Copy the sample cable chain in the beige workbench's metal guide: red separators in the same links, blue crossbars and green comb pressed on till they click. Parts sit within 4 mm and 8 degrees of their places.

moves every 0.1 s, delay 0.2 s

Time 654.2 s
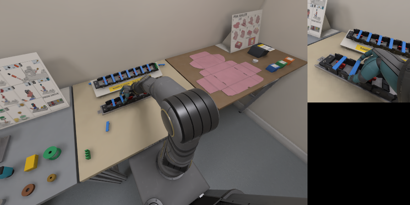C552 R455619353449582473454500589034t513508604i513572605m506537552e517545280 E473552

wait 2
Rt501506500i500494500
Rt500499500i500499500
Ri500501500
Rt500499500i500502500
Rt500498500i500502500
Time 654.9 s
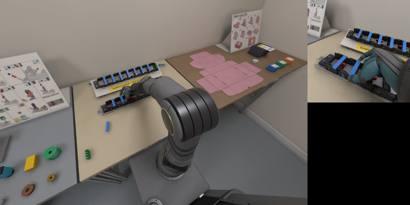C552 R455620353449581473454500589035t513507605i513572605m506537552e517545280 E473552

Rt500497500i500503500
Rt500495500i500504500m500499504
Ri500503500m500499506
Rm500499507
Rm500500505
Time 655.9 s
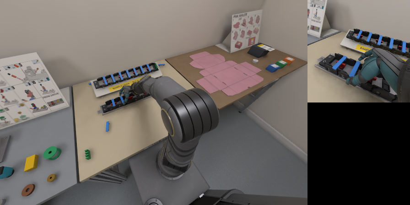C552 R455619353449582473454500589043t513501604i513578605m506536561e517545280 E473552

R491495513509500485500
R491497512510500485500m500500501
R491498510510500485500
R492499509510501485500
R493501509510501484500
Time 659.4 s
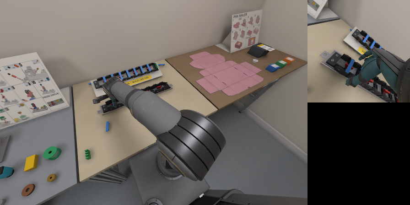C552 R448613342489599499464497593047t513499604i513580605m506536563e517545267 E473552

R490509445500510494500e500511471
R492510454499508495500e502505486
R493509465499506496500e504501497
R495506477499504497500e503499502
R497503488e501499503
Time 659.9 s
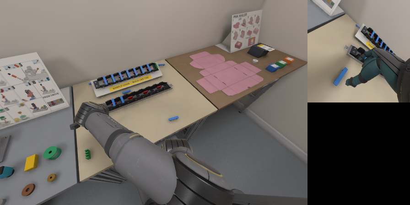C552 R442616318498600501477499597047t513498604i513580605m506536563e515551250 E473552

Re501499502
hold
hold
R501500501
R501504501500500500500
R501512501
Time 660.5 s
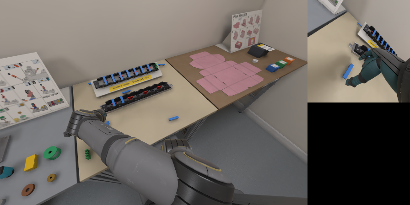C552 R442617313500600500480500598047t513498604i513580605m506536563e517550251 E473552

R501519501
R500521502
R501519502t500506500i500494500e495498506
R500514501e496498506
R500510501
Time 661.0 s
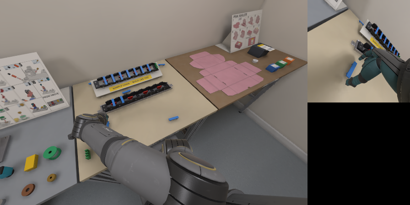C552 R443623314500600500480500598047t513499604i513580605m506536563e515550251 E473552

Rt500505500i500495500
Rt500504500i500494500
Rt500504500
Rt500501500i500498500
Rt500505500i500495500m500500499
Rt501510500i501490500m500500497
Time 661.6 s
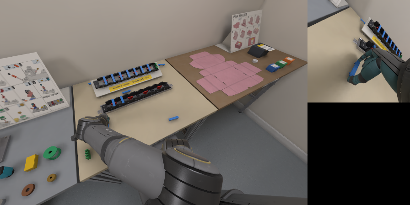C552 R443626314500600500480500598035t513506604i513571605m506536563e514550253 E473552

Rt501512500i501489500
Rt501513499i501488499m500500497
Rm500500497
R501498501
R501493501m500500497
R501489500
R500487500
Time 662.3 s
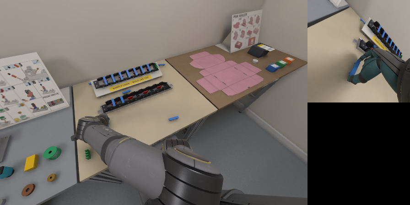C552 R443626314500600500480500598034t513507604i513570605m506536558e514550253 E473552

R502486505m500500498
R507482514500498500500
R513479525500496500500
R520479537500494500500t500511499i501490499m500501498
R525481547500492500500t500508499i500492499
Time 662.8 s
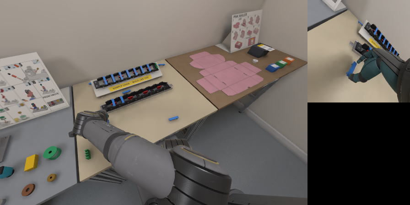C552 R444619316500600500479500598021t513515604i513562605m506536555e516550253 E473552

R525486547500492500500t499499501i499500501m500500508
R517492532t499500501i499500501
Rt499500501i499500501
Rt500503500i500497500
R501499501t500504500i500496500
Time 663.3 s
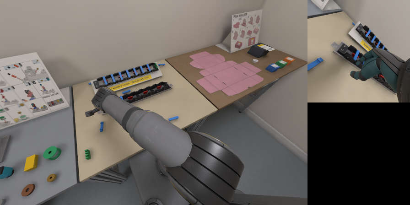C552 R452613332500600500470500595013t513521604i513557605m506536561e520547258 E473552

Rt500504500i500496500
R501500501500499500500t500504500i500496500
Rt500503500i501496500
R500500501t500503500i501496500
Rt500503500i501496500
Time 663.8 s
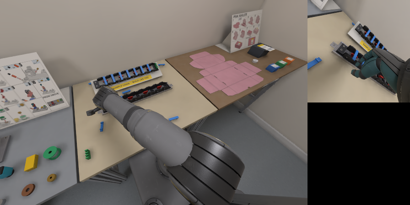C552 R453613332500600500469500595005t513526604i513551605m506537562e521547258 E473552

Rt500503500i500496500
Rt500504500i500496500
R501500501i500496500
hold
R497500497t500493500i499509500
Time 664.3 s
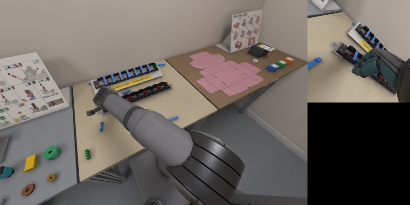C552 R452613332500600500469500595000t513530604i514546605m506537562e521547258 E473552

R491500490500501500500t500487500i499516500
R482501481500503500500t500482500i499521500
R473503471500504500500t500481500i500520500
R468505466500505500500t500481500i500519500
R468507465499505500500t500483500i500516500
